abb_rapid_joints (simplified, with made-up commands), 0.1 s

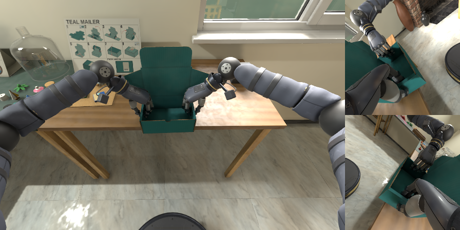R joints 78 37 -82 85 108 -65 -51, 545 -85 841, 0 0 -100, -4 100 0, 8, tips 15 35 125, 21 58 126, 4 58 126, -12 58 122, -28 60 109. L joints 68 42 -68 91 100 -70 -46, 535 123 841, 0 0 -100, -4 100 0, 8, tips 15 -34 125, 21 -57 126, 4 -58 126, -13 -57 122, -28 -60 109. Torso joints 591. Base. Head 0 49. Camera 128 0 1300, 66 0 -75, 0 -100 0
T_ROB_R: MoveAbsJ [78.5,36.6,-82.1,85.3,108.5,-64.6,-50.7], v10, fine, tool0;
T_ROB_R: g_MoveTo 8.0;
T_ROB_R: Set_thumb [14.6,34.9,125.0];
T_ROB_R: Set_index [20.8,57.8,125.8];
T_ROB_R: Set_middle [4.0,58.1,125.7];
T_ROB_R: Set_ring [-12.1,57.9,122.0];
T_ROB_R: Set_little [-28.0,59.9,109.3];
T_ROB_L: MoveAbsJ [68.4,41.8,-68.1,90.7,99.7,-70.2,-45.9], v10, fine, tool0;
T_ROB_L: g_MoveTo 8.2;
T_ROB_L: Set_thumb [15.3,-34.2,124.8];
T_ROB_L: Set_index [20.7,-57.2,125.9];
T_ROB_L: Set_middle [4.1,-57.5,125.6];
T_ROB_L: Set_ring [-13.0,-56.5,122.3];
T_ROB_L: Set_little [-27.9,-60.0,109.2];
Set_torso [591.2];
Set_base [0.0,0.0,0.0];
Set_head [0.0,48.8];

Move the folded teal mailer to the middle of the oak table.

T_ROB_R: MoveAbsJ [78.6,36.6,-82.0,85.2,108.6,-64.7,-50.7], v10, fine, tool0;
T_ROB_R: g_MoveTo 0.0;
T_ROB_R: Set_thumb [15.2,40.8,122.9];
T_ROB_R: Set_index [20.8,51.8,124.3];
T_ROB_R: Set_middle [4.1,54.0,125.5];
T_ROB_R: Set_ring [-12.0,53.0,121.9];
T_ROB_R: Set_little [-27.5,54.3,109.3];
T_ROB_L: MoveAbsJ [68.6,41.8,-68.0,90.7,99.7,-70.4,-45.7], v10, fine, tool0;
T_ROB_L: g_MoveTo 0.0;
T_ROB_L: Set_thumb [14.8,-36.3,124.6];
T_ROB_L: Set_index [20.7,-52.3,125.7];
T_ROB_L: Set_middle [4.1,-53.7,125.4];
T_ROB_L: Set_ring [-12.5,-54.5,121.3];
T_ROB_L: Set_little [-28.0,-53.9,109.2];
